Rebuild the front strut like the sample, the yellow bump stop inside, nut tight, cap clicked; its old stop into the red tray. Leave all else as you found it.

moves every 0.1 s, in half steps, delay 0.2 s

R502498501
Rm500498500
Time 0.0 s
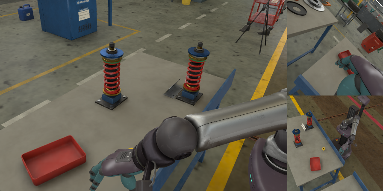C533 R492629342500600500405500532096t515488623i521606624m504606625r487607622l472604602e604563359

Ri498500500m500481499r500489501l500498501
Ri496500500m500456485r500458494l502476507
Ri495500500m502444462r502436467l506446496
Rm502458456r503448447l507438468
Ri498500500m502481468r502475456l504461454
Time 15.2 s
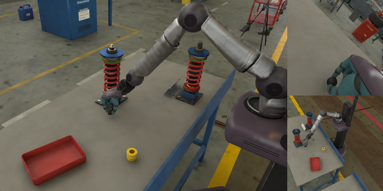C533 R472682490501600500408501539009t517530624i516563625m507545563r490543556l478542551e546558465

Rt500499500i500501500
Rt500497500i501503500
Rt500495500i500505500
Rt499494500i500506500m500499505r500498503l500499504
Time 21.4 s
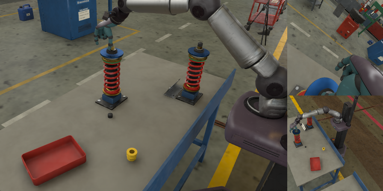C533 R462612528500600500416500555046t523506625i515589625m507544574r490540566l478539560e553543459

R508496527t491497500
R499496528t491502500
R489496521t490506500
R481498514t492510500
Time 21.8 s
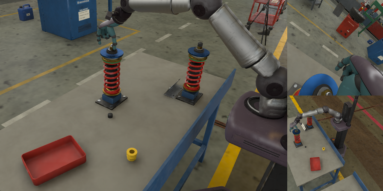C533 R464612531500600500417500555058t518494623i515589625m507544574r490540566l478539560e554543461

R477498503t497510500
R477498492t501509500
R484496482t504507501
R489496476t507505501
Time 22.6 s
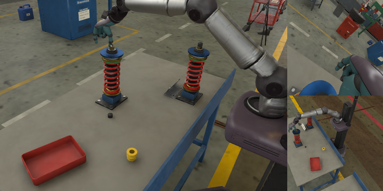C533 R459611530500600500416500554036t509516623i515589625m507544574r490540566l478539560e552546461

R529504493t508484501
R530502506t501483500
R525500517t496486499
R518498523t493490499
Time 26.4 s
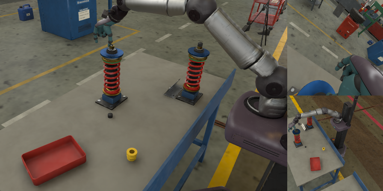C533 R459611531500600500416500555037t513515624i515589625m507544574r490540566l478539560e551547461

R526502485t501488500
R529502497t499487500
R529500508t496487500
R524500519t494490499
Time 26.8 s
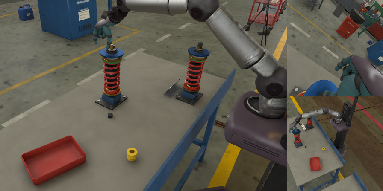C533 R460611527500600500416500555040t522512624i515589625m507544574r490540566l478539560e553543459

R518498525t493493499
R508498527
R497498527t492502500
R489498521t494505501
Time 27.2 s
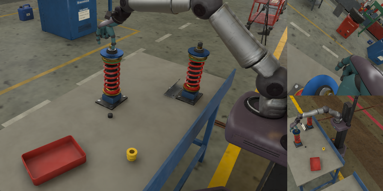C533 R464611529500600500417500555055t522497623i515589625m507544574r490540566l478539560e554543460

R480498516t494509501
R475498502t498511501
R475498492t502512501
R480498481t505511501
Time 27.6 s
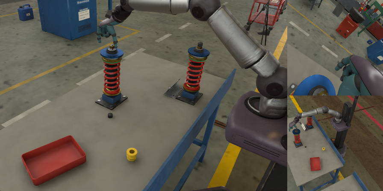C533 R462611533500600500416500555055t511496623i515589625m507544574r490540566l478539560e553546463

R488498473t507508500
R498498469t508502500
R510500472t508496500
R518500477t506492501
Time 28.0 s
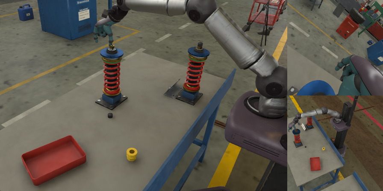C533 R459611531500600500416500555038t512514624i515589625m507544574r490540566l478539560e552547462

R527502488t502490500
R529500499t498490500
R527500509t496492500
R523500518
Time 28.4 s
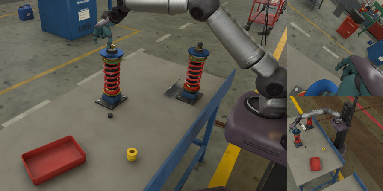C533 R461611528500600500416500555043t522509624i515589625m507544574r490540566l478539560e553543459

R516498524t494498500
R506498527t494502500
R496498524t495506500
R485498520t496508500
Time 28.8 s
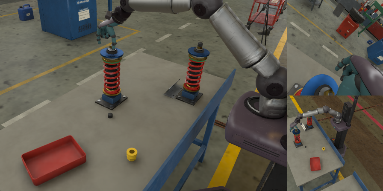C533 R464611530500600500417500555055t520497624i515589625m507544574r490540566l478539560e554542460

R476500509t500508500
R475498498t503507501
R477498488
R483498480t506503501
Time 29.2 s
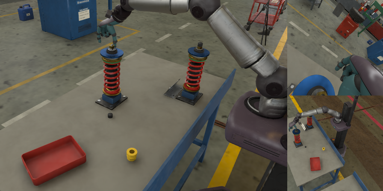C533 R462611534500600500416500555048t511504623i515589625m507544574r490540566l478539560e553546463

R489500474t507500500
R500500470t507496500
R510500472t506492500
R518500477t502490500e504482476
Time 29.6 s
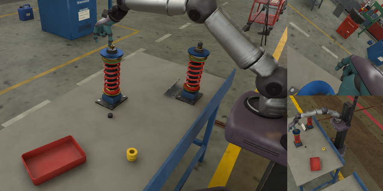C533 R459611531500600500416500555038t514514624i515589625m507544574r490540566l478539560e552546462

R525502487t499489500
R529500499t497491499
R527500507t496493499
hold
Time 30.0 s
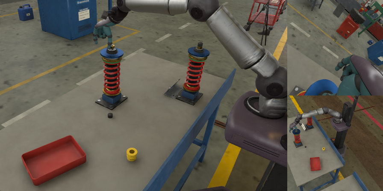C533 R461611527500600500416500555046t522505624i515589625m507544574r490540566l478539560e553543458

R512498507t496500500
Rt497503501
Rt497504501
Rt496506501
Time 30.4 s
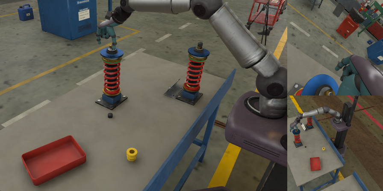C533 R464611529500600500417500555053t519498624i515589625m507544574r490540566l478539560e554542458

Rt497508500
Rt497509500
Rt498510500
Rt497510500
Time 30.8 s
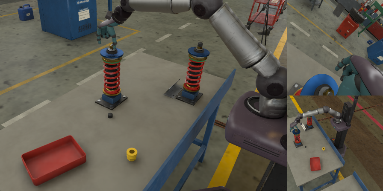C533 R464611529500600500416500555053t517499624i515589625m507544574r490540566l478539560e554542459

Rt498506501i500495500
R502498501t498504501i500488500
R504498500t498503501i500488500
R510496496500498500500t499503500i500488500
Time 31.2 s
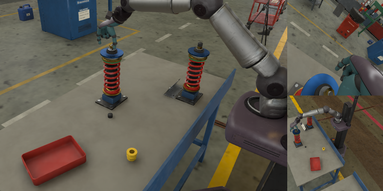C533 R464611528500600500416500555051t517499624i515587625m507544574r490540566l478539560e554542458

R517496492t499505501i500500499
R518494488500496500500t499509501i500498500m500500499r500500498l501501498
R521494487t500516500i501492499m500500497r500500497
R521494487500496500500t500514500i501489499l501501497
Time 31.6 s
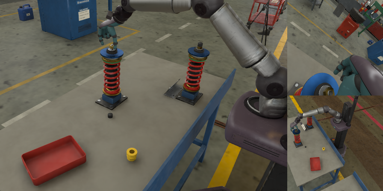C533 R465611528500600500416500554043t515502625i515576625m507544574r490540566l478539560e555540458

R521494487500496500500t501511499i501491498m500500497r500500497l501500497
R520494489t500511499i500492499m500500497r500500497l501500498
R520494489500496500500t500510499i500493499m500500497r500500497l500500498
R517496490t500509499m500500497r500500497l500500498
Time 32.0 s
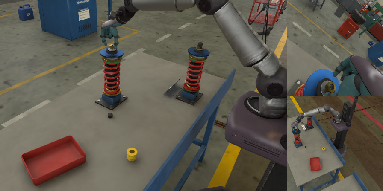C533 R468610526500600500415500553024t516516625i516566624m507544570r490540562l479540556e558537456

R515496491t499501500i499509502m499500506r500500504l500499504
R510496496500498500500r500500505
Rr500500505
Rm500500502
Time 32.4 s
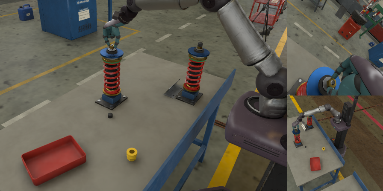C533 R470609525500600500414500551015t515524624i516566625m506543571r490540562l479539556e560535456

Rt500505500i500495500r500500501
Rt500512500i500488500
Ri500488500
Rt500502500i500497499
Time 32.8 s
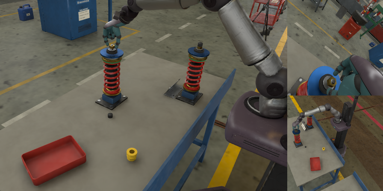C533 R471609524500600500414500551017t515524624i515569626m506543574r490540566l479539559e560535456

Rt501505498i501494497m500500498r500500499l500501499
R503500499t501510497i502490496m500500497r500500497l501500497
Rt501511497
Rm500500497r500500497l501500497
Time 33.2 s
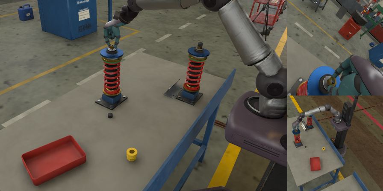C533 R471609524500600500414500551009t515529624i515563625m506544574r490540565l479539559e560535456

Ri501490497m500500497r500500497l500500497
Rm500500497
Rm500500497r500500497l500500498
Rm500500497r500500497l500501498
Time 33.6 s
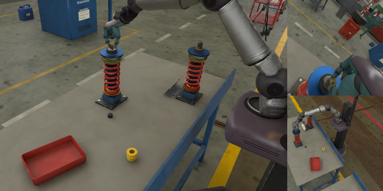C533 R471609524500600500414500551008t515530624i515562625m506544570r490540561l479539555e560535456

hold
Rm500500497r500501498l500501498
R504496502
R504492502m500500497l500501499
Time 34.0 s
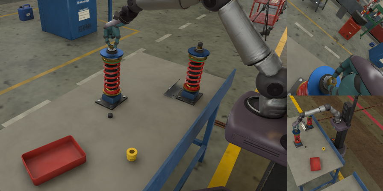C533 R471609524500600500414500551008t515530624i515562625m506544566r491540558l479540552e560535456

R504484500t502510497m500501498r499501499l500501499
R503474499
R500462496
R495454487499498502500t501510497m500500499r500502499l500501500
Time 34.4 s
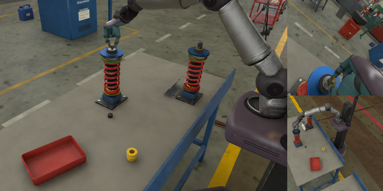C533 R471608524500600500414500551008t515530624i515563625m506545563r490541557l478541551e560534455

R486460472499496502500
R477478453500492500500
R462510432500490500500
R451540412500488500500
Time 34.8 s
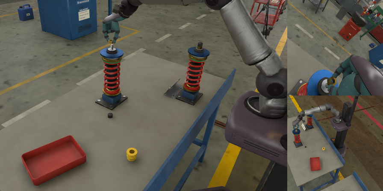C533 R469602521500600500413500549008t515530624i515563625m506545562r490543556l478542551e561533454

R443564400500486500500
R441576394500484500500
R446586403500486500500
R454598415500488500500
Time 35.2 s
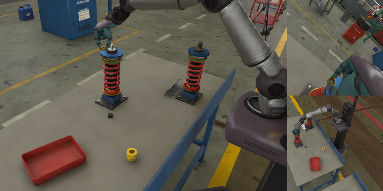C533 R460610507500600500410500543008t515530624i515563625m506545562r490543556l478542551e557535449

R467612436500490500500
R479624458e458550497
R489636476e457556508
R496644490e458562517
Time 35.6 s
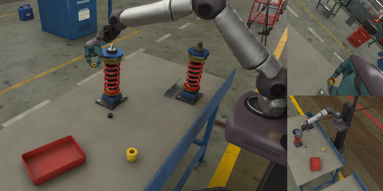C533 R453627495501600500407500537008t515530624i515563625m506545562r490543556l478542551e551541447

R502650496e459568526
R504652500499500502500e461574531
R504652502
R503650499
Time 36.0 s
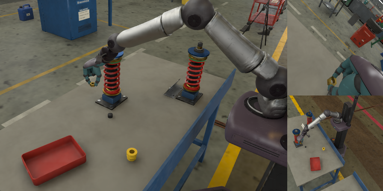C533 R452650494501600500407500537008t515530624i515563625m506545562r490543556l478542551e545551450

R502642501
R504632502
R504608502
R504584502
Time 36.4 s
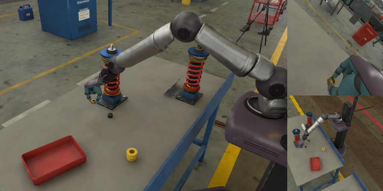C533 R452673493500600500407500537008t515530624i515563625m506545562r490543556l478542551e539564455

R503552499
R503528499t500508498i501492498
R503512499t500503499i501497499
Rt500499500i500501500
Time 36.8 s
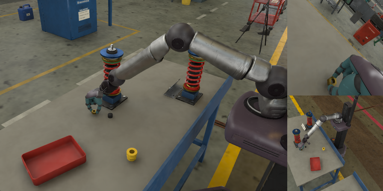C533 R452684493500600500407500537008t515530624i515563625m506545562r490543556l478542551e537572457

Rt500497500i500503500
Rt500496500i500503500
hold
Ri500502500m500499503r500499502l500499501
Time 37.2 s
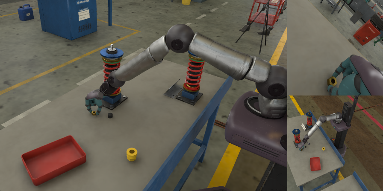C533 R452685493500600500407500537012t515528624i515565625m506545562r490543556l478542551e537573458

Rt500499500i500502500m500499507r500497503l501498505
Rt500499500i500502500m500498507r500498506l500499503
Rt500499501m500499507r500499504l501498505
Rm500500502l501499504
